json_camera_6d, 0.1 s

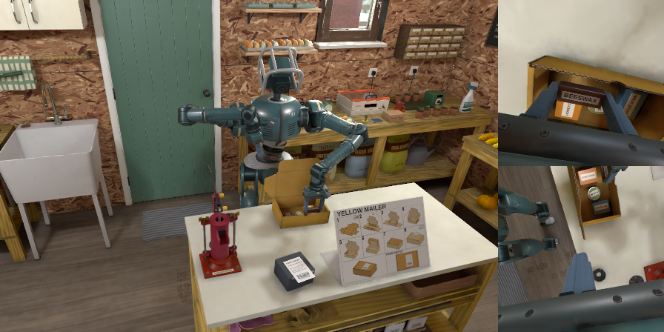R 52 -57 1648, 25 85 46, 22 41 -88, 0. L 311 206 1691, -2 86 50, -98 9 -20, 66. Base. Camera 1090, 3 -87 -50
{"right": {"position": [0.052, -0.057, 1.648], "rotation": [0.943, -0.322, 0.083, 0.218, 0.412, -0.885], "gripper": 0.000}, "left": {"position": [0.311, 0.206, 1.691], "rotation": [0.217, 0.495, -0.841, -0.976, 0.091, -0.198], "gripper": 0.066}, "base": [0.000, 0.000, 0.000]}

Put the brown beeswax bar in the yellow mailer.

{"right": {"position": [0.053, -0.057, 1.648], "rotation": [0.943, -0.322, 0.083, 0.218, 0.412, -0.885], "gripper": 0.000}, "left": {"position": [0.311, 0.246, 1.714], "rotation": [0.217, 0.493, -0.843, -0.976, 0.089, -0.200], "gripper": 0.061}, "base": [0.000, 0.000, 0.000]}
